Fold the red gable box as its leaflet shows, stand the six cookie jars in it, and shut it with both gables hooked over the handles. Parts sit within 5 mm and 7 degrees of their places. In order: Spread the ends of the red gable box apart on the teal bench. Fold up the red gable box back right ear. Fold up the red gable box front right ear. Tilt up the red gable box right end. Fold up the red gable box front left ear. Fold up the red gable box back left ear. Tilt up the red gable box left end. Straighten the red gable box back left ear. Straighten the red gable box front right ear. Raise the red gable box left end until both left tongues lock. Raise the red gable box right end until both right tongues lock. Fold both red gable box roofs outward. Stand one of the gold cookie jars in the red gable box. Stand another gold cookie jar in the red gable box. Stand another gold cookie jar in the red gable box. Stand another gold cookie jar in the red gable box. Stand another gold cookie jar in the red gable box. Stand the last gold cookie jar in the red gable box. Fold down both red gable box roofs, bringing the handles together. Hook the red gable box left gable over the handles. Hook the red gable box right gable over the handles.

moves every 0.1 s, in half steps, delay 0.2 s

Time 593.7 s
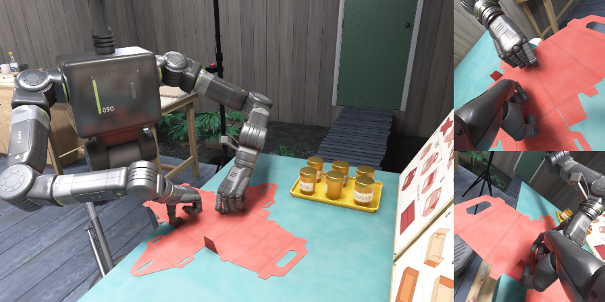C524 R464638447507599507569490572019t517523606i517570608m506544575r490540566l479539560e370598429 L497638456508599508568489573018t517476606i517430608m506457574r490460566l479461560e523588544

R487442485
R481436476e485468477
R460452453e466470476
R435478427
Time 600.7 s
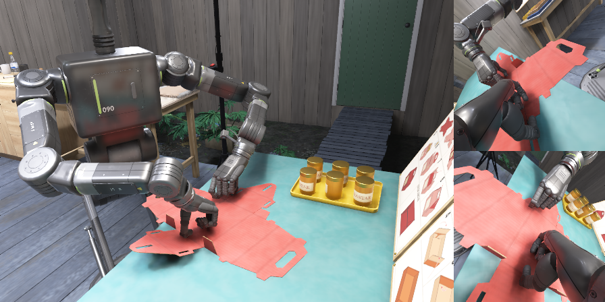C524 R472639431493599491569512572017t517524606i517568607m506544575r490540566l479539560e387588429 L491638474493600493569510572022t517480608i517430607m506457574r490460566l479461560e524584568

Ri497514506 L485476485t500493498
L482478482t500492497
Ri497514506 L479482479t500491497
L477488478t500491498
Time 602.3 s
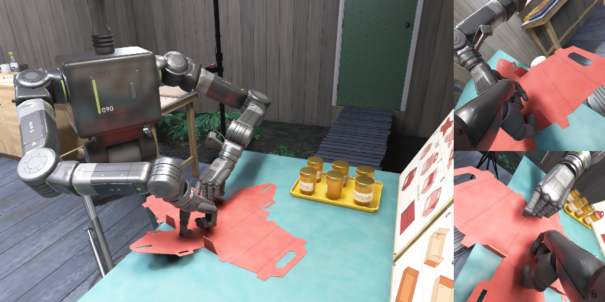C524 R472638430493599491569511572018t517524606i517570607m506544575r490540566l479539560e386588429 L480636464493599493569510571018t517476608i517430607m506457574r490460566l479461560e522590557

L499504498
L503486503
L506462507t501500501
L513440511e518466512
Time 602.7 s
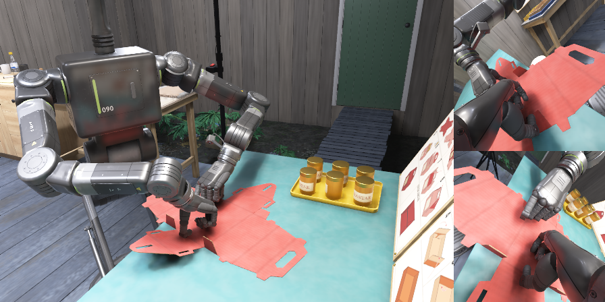C524 R472638431493599491569511572018t517524606i517570608m506544575r490540566l479539560e386588429 L480637463493599492569510571019t516477606i517430607m506457574r490460566l479461560e522591556

L522436510
L556456505497500497500t500499499
L591478491492500494500
Ri497516505 L616498477491498490500
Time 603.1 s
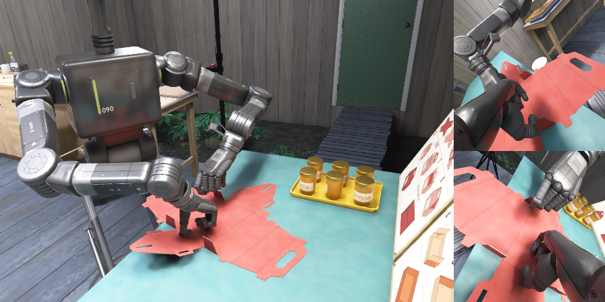C524 R472638430493599491569511572018t517524606i517570608m506544575r490540566l479539560e386588428 L482627465493599492569511571019t517477607i517430607m506457574r490460566l479461560e524586558

L617506464491498490500
L608512450490498488500
L598522436488498489500
L584542436491498490500
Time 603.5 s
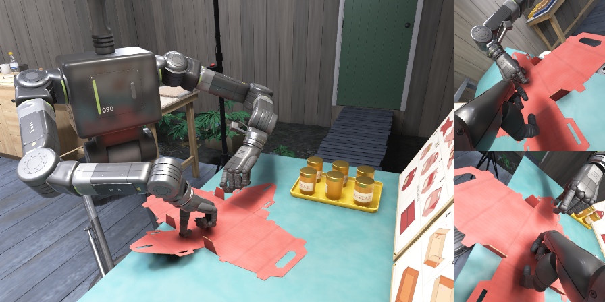C524 R472638430493599491569511572018t517524606i517570607m506544575r490540566l479539560e386588428 L503627460499599486569511571018t517476606i517430607m506457574r490460566l479461560e525583559

L566558446494500493500
L538546466496500495500
Ri497515506 L515522485
hold
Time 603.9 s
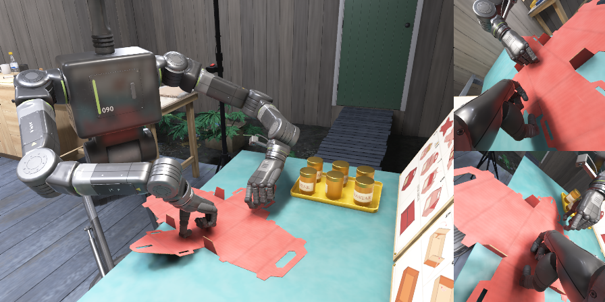C524 R472638430493599491568511572018t517524606i517570607m506544575r490540566l479539560e386588428 L518635450504598481570511571018t517476606i517430607m506457574r490460566l479461560e524587550

hold
hold
hold
hold
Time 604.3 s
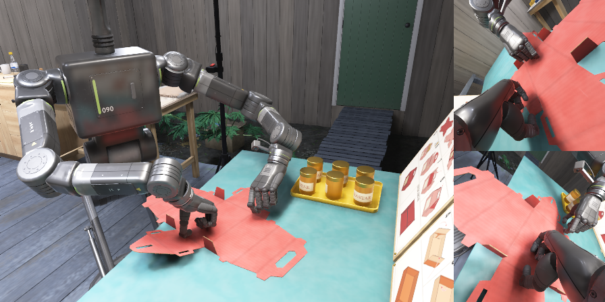C524 R472638430493599491568511572018t517524606i517570607m506544575r490540566l479539560e386588428 L519636449505598480569511571018t517476606i517430607m506457574r490460566l479461560e523588549

L501502498
hold
L501502498
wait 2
L500510500
L500520500
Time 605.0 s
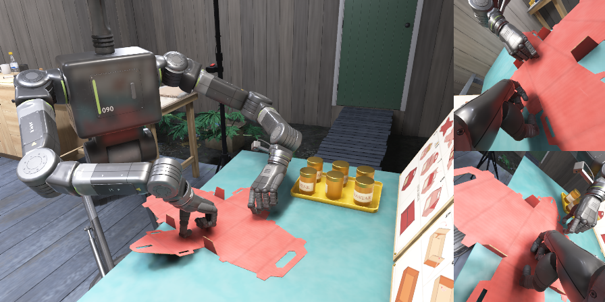C524 R472638430493599491568511572018t517524606i517570607m506544575r490540566l479539560e386588428 L520637449505598481569510571018t517476606i517430607m506457574r490460566l479461560e523589548

Ri497514506 L497520497
L493508491
L491504490t500500501
L490504488
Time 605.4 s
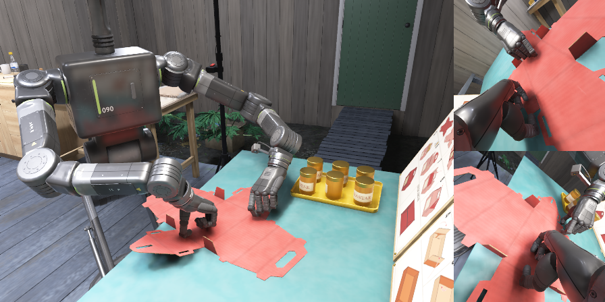C524 R472638430493599491568511572018t517524606i517570607m506544575r490540566l479539560e386588428 L519639449505598481569510571018t517476606i517430607m506457574r490460566l479461560e522590548

L491498490t499500501
L491492490
Ri497515506 L491484492
L491478490e505488496
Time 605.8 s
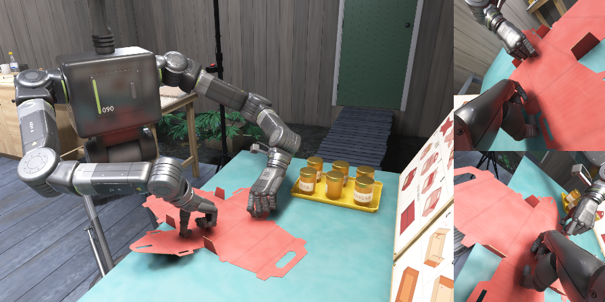C524 R472638431493599491569511572018t517524606i517569607m506544575r490540566l479539560e386588428 L519639448506598481569510572019t517477607i517430607m506457574r490460566l479461560e522590547

L488476489t499497499
L485476485
Ri497516506 L482480482t499496498
L479482479t499495498
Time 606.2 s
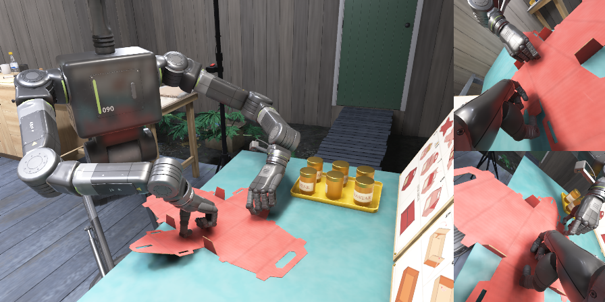C524 R472638431493599491569511572018t517524606i517569607m506544575r490540566l479539560e386588428 L518635447506598481569510571021t517479608i517430607m506457574r490460566l479461560e523588547

L477488478t499494498
L477494478
L479500477t500496500
L482502480
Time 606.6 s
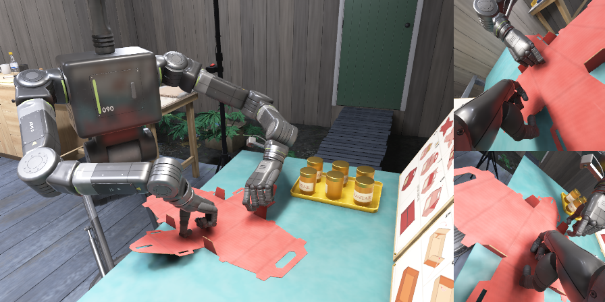C524 R472638430493599491569511572018t517524606i517570607m506544575r490540566l479539560e386588429 L515631444506598480569510571019t516477605i517430607m506457574r490460566l479461560e523587545

L482504482t501501501
L485508484t501502502
L485516484t501503503
L485522484t501503503
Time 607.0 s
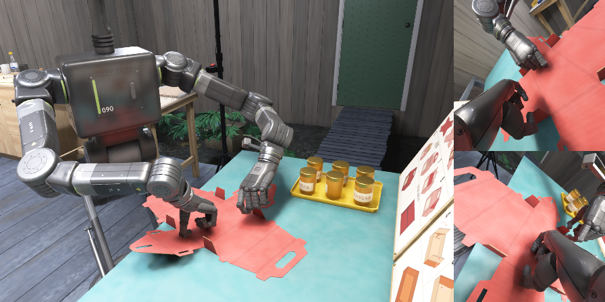C524 R472638430493599491569511572018t517524606i517570607m506544575r490540566l479539560e386588428 L512631440505598481569510571014t516472604i517430607m506457574r490460566l479461560e522587541

L485526485t500503501
L488526489
L491524490
L491520492t500501500
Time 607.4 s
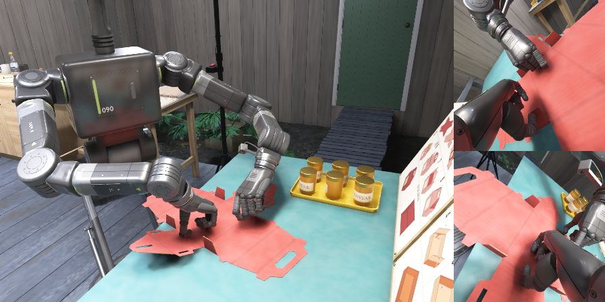C524 R472638430493599491569511572018t517524606i517570607m506544575r490540566l479539560e386588428 L509634437505598481569510571017t517476607i517430607m506457574r490460566l479461560e521589538

L496514495
L498506499
Ri497515506 L501486502
L506464507
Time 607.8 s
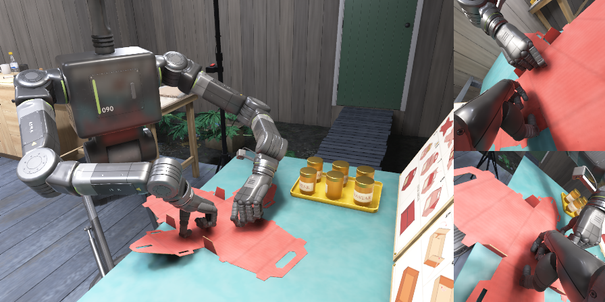C524 R472638430493599491569511572018t517524606i517570608m506544575r490540566l479539560e386588428 L508638436505598481569510571018t517477606i517430607m506457574r490460566l479461560e520591537

L513442511t500500501
L520436519t500499500
Ri497514506 L540452545e522470541
L562476572e524474568
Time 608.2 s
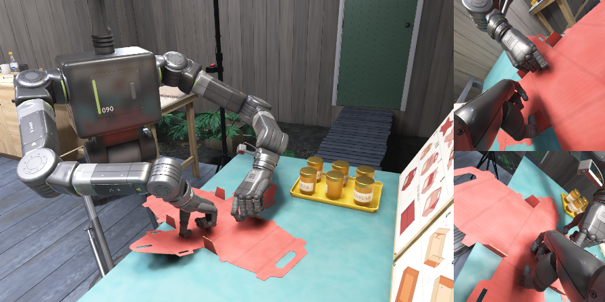C524 R472638430493599492569511572018t517524606i517570608m506544575r490540566l479539560e386588428 L508632437505598481569510571019t517477607i517430607m506457574r490460566l479461560e521589538

L578498592e521478588
L575514593
L561544580
L540570559
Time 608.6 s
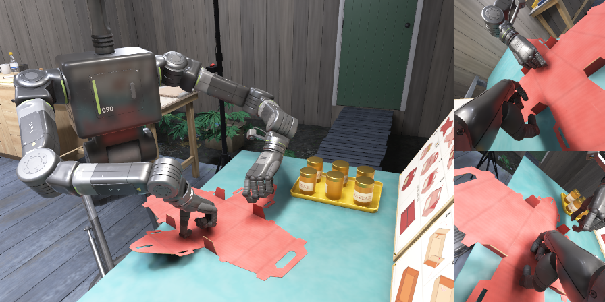C524 R472638430493599491569511572018t517524606i517570607m506544575r490540566l479539560e386588428 L516626447506598480569510571018t517476607i517430607m506457574r490460566l479461560e525584549

L520570532
L507548510
L496522495
L491510490
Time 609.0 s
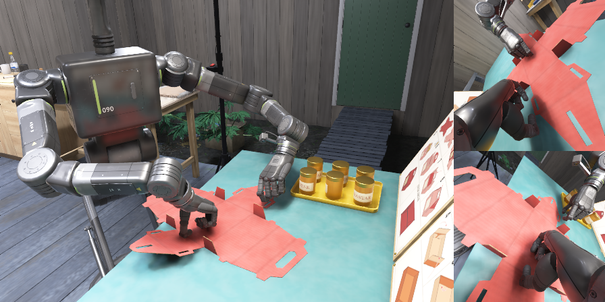C524 R472638430493599491569511572018t517524606i517570607m506544575r490540566l479539560e386588428 L527637462505598480569511571018t517476607i517430607m506457574r490460566l479461560e525585560

L488506487
L486504487499500502500
L491498490491500511500
L492492494481500520500
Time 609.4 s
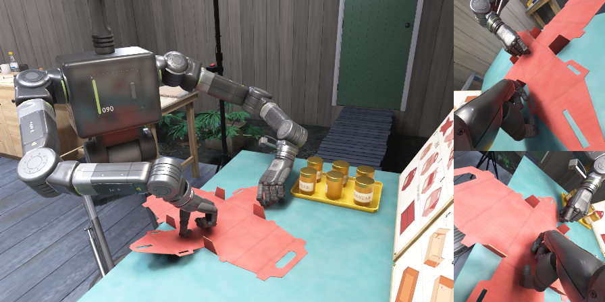C524 R472638430493599491569511572018t517524606i517570608m506544575r490540566l479539560e386588428 L526639461505598480569510571018t516477606i517430607m506457574r490460566l479461560e524586559

Ri497515506 L494484493474500526500
Ri497516506 L494478495474500526500t501497499
L494472493478500523500t501496498
L491468492480500518500
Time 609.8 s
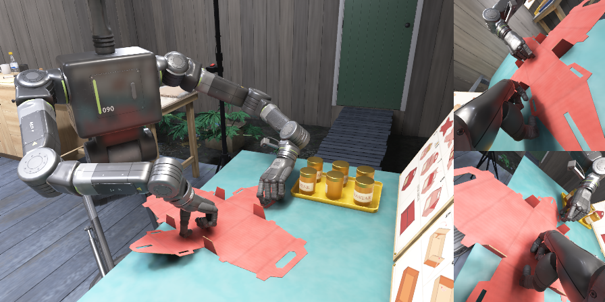C524 R472638431493599491569511572018t517524606i517569608m506544575r490540566l479539560e386588428 L526637460496596471568524570021t516479608i517430607m506457574r490460566l479461560e523589561

L486466487489500512500t501494497e501498504
Ri497517505 L483466486
L480466481504500499500t501493498
L475468478509500493500
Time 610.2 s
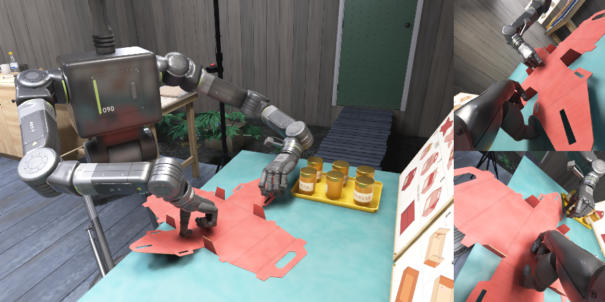C524 R472638431493599491569511572018t517524606i517569608m506544575r490540566l479539560e386588428 L526632460486591460564539566021t517479607i517430607m506457574r490460566l479461560e522590563

L471468473515502487500
L466472470518502482500t502495501
L463474465521502479500
L460478464521500479500
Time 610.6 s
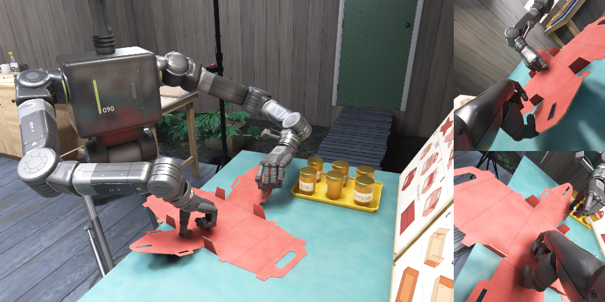C524 R472638430493599491569511572018t517524606i517570608m506544575r490540566l479539560e386588428 L523625457488592462565536567018t516477604i517430607m506457574r490460566l479461560e524586561

L459482460518500484500t503497502
L463490465513498488500t503498503
L490508493509500493500t503499504
L519530524505500496500t503501504
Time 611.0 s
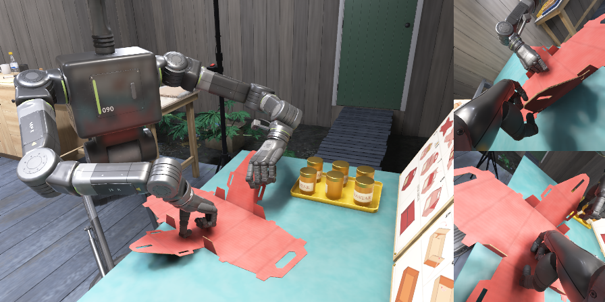C524 R472638430493599491569511572019t517524606i517571607m506544575r490540566l479539560e386588428 L518619451501597476569516570015t516473603i517430607m506457574r490460566l479461560e526582553

L539552543504500499500t503503504
Ri498514506 L539562543t503504505
L528544533t503503505
L517518522e502492522
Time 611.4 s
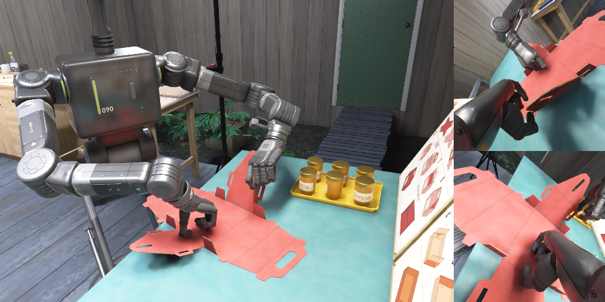C524 R472638430493599491569511572019t517524606i517571607m506544575r490540566l479539560e386588428 L520620454505598480569511571015t516474604i517430607m506457574r490460566l479461560e526581554

L507496509
Ri497515506 L505492503t500499499
Lt498500498
Lt498500498
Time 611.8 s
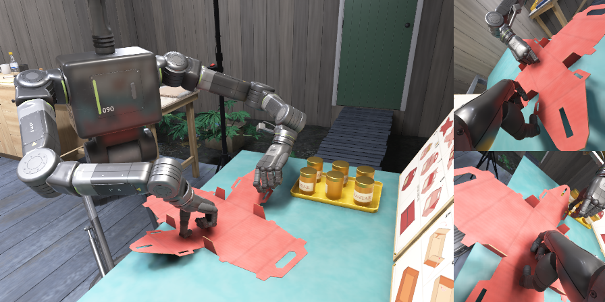C524 R472638430493599491569511572019t517523606i517570608m506544575r490540566l479539560e386588428 L524626459505598480570511571019t519477609i517430607m506457574r490460566l479461560e527581558

hold
L499496484504500499500t500495499i501505500
L498488457509502502500
L486484435515502502500i500505500
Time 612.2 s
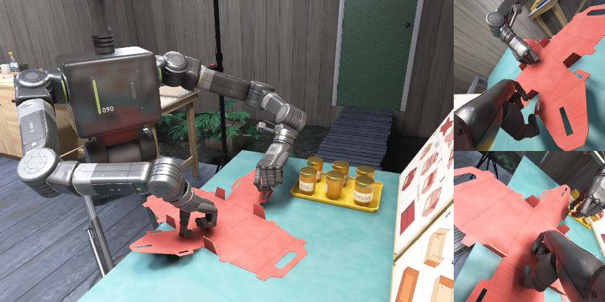C524 R472638430493599491569511572019t517524606i517570608m506544575r490540566l479539560e386588428 L524625459505598480569511571018t517476607i517430607m506457574r490460566l479461560e527580558

L466488426516502499500t500498500
L455510438515500496500
Ri497514506 L457536452511500495500t500502500
L473554472508500498500t500498499i501505499m500500499r500500499l500500499
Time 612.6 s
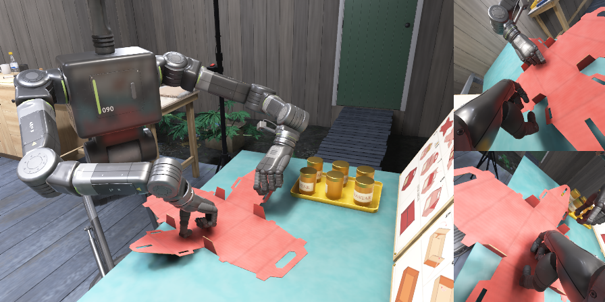C524 R472638430493599491569511572019t517524606i517570608m506544575r490540566l479539560e386588428 L522623449504599488570506571010t517471606i518435607m506457574r490460566l479461560e526581545

L488554487504500499500t500499500i500501500m499500500r500499500l501500500
L497542497t500497499i500502499m500500499r500500499
Lt500500501i500498501m500500501r500500501
hold
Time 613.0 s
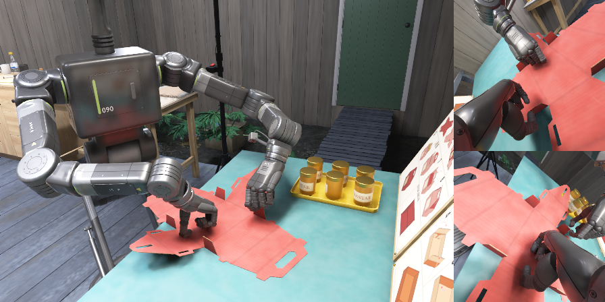C524 R472638430493599491569511572019t517524606i517570607m506544575r490540566l479539560e386588428 L516631443506600494570500571008t517470606i518438607m506457574r490460566l479461559e523584537

hold
hold
Lt500497500i500503500
Lt500494499i500505500
Li500505500
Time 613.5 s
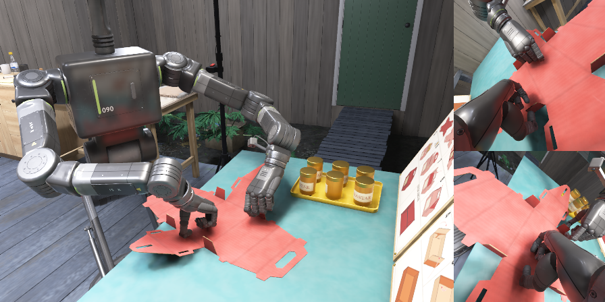C524 R472638430493599491569511572018t517524606i517570608m506544575r490540566l479539560e386588428 L516634443506600494570500571008t517470607i518436608m506457575r490460566l479461560e523585537

Li500505500
Lt500499500i501505500
Lt500499500i501505500
Lt500498500i501505499
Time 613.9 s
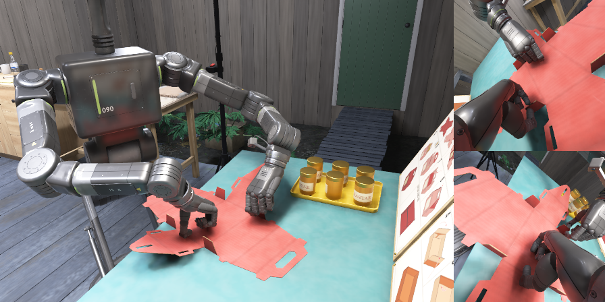C524 R472638430493599491569511572018t517524606i517570608m506544575r490540566l479539560e386588428 L516634443506600494570500571000t517464606i518442608m506457575r490460566l479461560e523585537

Lt500497500i500504499
Lt500497500
Lt500499500
Lt501498498i501503498m500500499r500500499l500500499
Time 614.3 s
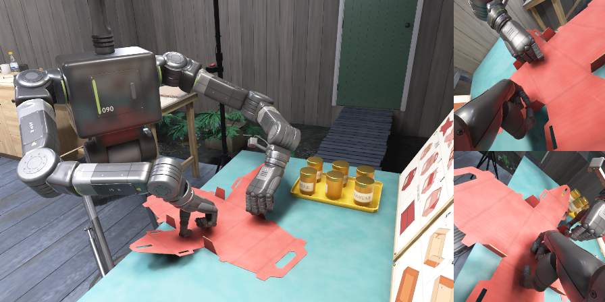C524 R472638430493599491569511572018t517524606i517570608m506544575r490540566l479539560e386588428 L516634443506600494570500571000t517463606i519447608m506457575r490460566l479461560e523585537

Lt501495496i501506496m500500497r500500497l500500497
Lt501492495i502508495
Lm500500497r500500497l501500497
Lt501491496i502508496m500500497r500500497l501500497
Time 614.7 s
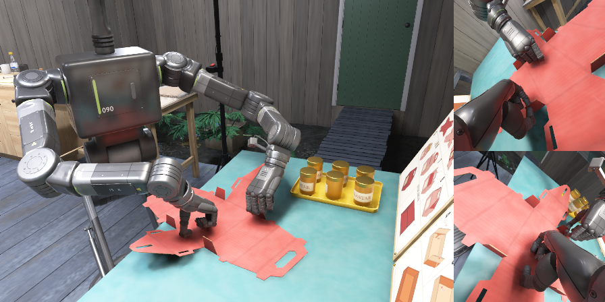C524 R472638430493599491569511572018t517524606i517570608m506544575r490540566l479539560e386588428 L516634443506600494570500571000t518462606i519449607m506457573r490460565l479461559e523585537

Lm500500497r500500497
Lm500500497r500500497l500500498
L500500500t501491495i502508495m500500497r500500497l500500498
L499498502497500497500
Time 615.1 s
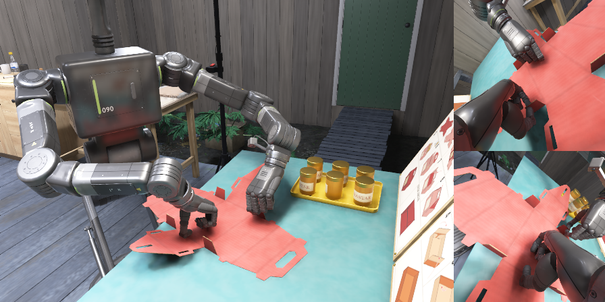C524 R472638430493599491569511572018t517524606i517570608m506544575r490540566l479539560e386588428 L516634443506600494570500571000t518462606i519449608m506457569r490460561l479461555e523585537

L493494506491500492500m500500497r500499498l500499498
L487488514485500485500
L481486520480500481500
L474488526477500478500m500499498r499499499l500499499
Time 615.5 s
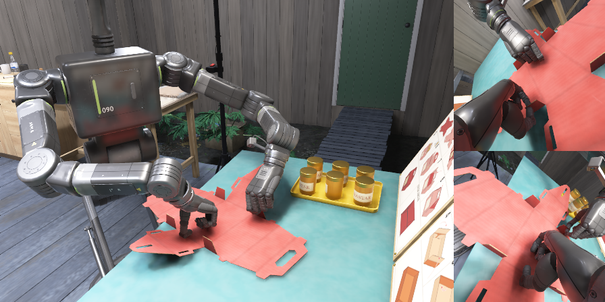C524 R472638430493599492568511572018t517524606i517570607m506544575r490540566l479539560e386588428 L516633443508599492570500571000t518462606i519449608m507457566r491460558l479460553e523585538

L470494527474500474500
L467500530473500472500
L467510530474500474500m500499499r500499499l500499500e503498562
L468518528474502474500
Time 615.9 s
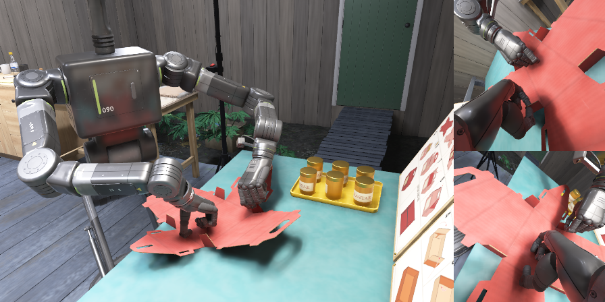C524 R472638431493599492568511572018t517524606i517570608m506544575r490540566l479539560e386588428 L514631446521596480570500572000t517461606i519449608m507456564r490459557l479459551e525585549

L472526525474502476500
L483520513485502485500
L501504496506500505500
L517490480520500519500
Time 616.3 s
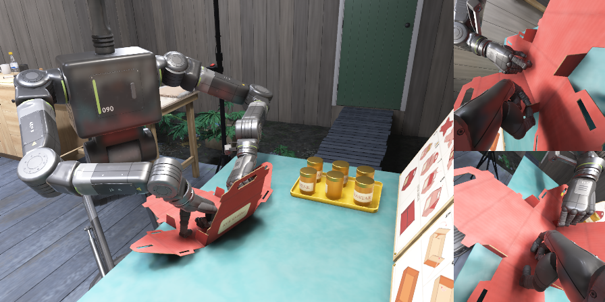C524 R472638431493599491569511572019t517524606i517570608m506544575r490540566l479539560e386588428 L509631451537586464570500572000t517462606i519449608m507455563r490458556l478458551e525585560

L520488476523500522500
L519492478520500519500
L515494481517500516500
L512496484512500513500
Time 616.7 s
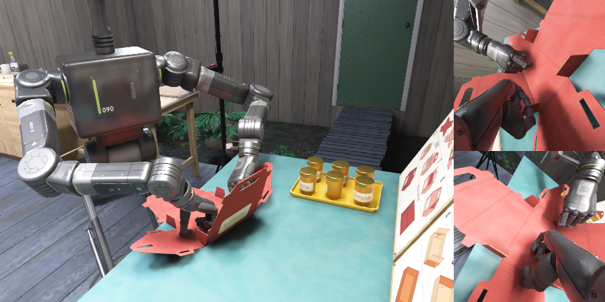C524 R472638431493599491569511572019t517524606i517570608m506544575r490540566l479539560e386588428 L510631450533589468570500571000t518462606i519449608m507455562r490458556l478458551e525584557

L507496490
hold
hold
hold
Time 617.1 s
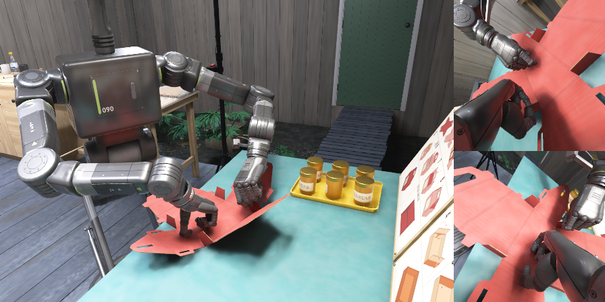C524 R472638431493599491569511572019t517524606i517570608m506544575r490540566l479539560e386588428 L512631448524594476570500572000t519462606i519449607m507455562r490458556l478458551e525584551

R494494500497502505500 Lt500495498i501504498
R493468498e497478488 L499496498t500500499i500501500
R488444501i497512504 Lt500501500i500499500
R480434504i500500499 L496490501502500501500t500502500i499498500
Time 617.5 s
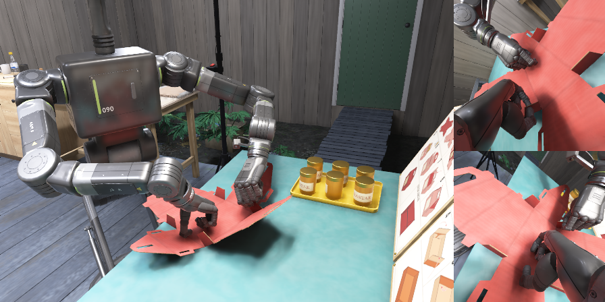C524 R472638430492599491569512572019t517524606i516572609m506544575r490540566l479539560e386588428 L512631447525594476570500572000t519462607i519450607m507455562r490458556l478458551e525584551

R467446514501500498500i502489496 L485470506510500505500t500502500i500497500
R456468519505500494500i502488495 L476450509519500509500t500503500i500497500
R453486524509500493500 L464458512527498513500t500508501i499490500m500501504r500500503l501502502
R453490524509500493500 L455482517533498513500t499512501i498485500m500502507r500501504l500501503
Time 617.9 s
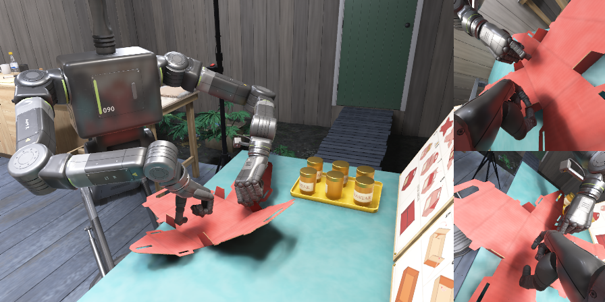C524 R469628431491599490569513571023t517523606i515579611m506544575r490540566l479539560e383583425 L512629448523595478570500572000t518464607i519447608m507455562r490458556l478458551e526583550

R455492523509500493500 L447508519535498515500t498510500i498486500m500502507r500503504l500502506
R455492523508500491500 L449522519535498513500t499505499m500500506r500501505
R460502522508500491500 L460550514526498509500m500500505r500500504l500500503
R466512518507500494500 L474574510518498505500r500499503l501500502
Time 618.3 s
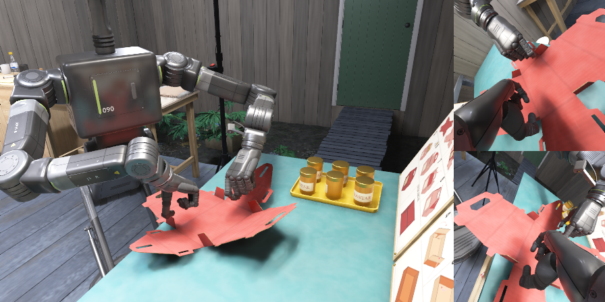C524 R462626435495600495569507572019t517524606i517571608m506544575r490540566l479539560e372586423 L505624450516599493570494571013t518474607i518435608m507457568r490459559l478459554e526581544

R481514512505500496500 L485570506r500500502e490522493
R491510505 L493548504r500500502
R499508502 L498528501l500500501
R498508501 L501522502
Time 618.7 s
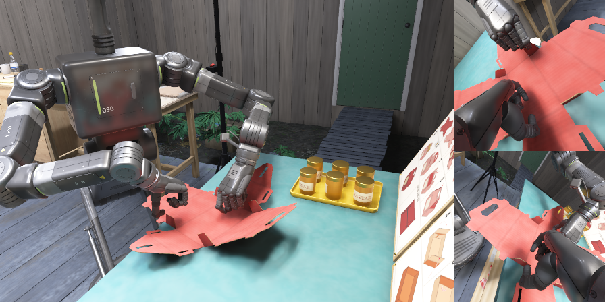C524 R455627439500600499570500572019t517524606i517571608m506544575r490540566l479539560e364590423 L498636453510599510569486571018t517477606i517430608m507457574r490460564l479461558e523585540

L501522504
hold
Li499497504
Li499496505
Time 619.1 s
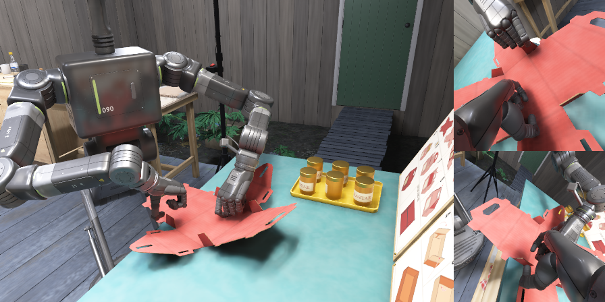C524 R454629439501600500570500572019t517524606i517571608m506544575r490540566l479539560e364591424 L497639453509599508569488571017t517477606i518432604m507457574r490460566l479461559e523585540

Li498495506
Li498494506
Li498493507
R501496502 Li498492507
hold
Li498491506
